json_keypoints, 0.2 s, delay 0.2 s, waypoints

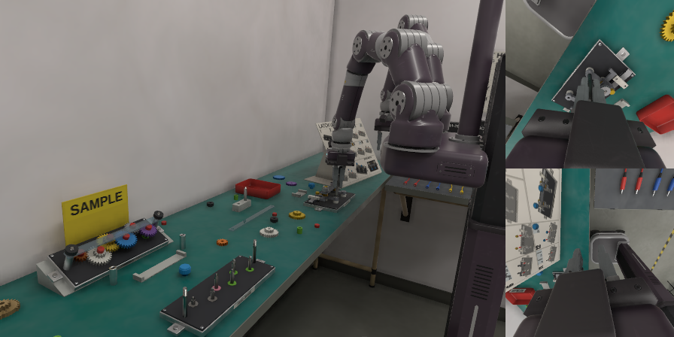R 238 -452 177, 0 0 -100, -98 -18 0, 31. L 318 -85 87, 0 0 -100, 88 47 0, 9. Base. Camera -48 1174 450, 48 -84 -24, -86 -51 4
{"right": {"points": [238.7, -451.9, 296.8, 263.5, -447.5, 176.7, 213.2, -456.9, 176.8]}, "left": {"points": [317.5, -85.1, 206.9, 330.6, -78.1, 87.0, 304.9, -91.8, 86.9]}, "base": [0.0, 0.0, 0.000]}

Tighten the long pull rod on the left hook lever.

{"right": {"points": [238.0, -451.1, 296.5, 262.9, -446.9, 176.4, 212.6, -456.3, 176.5]}, "left": {"points": [318.0, -85.8, 207.8, 328.0, -87.6, 87.8, 308.5, -83.1, 87.8]}, "base": [-0.1, -0.6, 0.000]}
